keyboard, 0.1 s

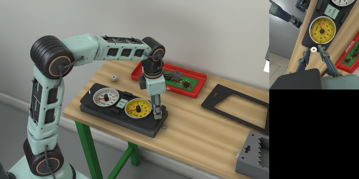R -22 1102 998, 0 100 -1, -19 1 98, 36. Base. Camera 1163, -6 70 71, 100 9 0

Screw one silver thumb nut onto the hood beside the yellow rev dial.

> x24
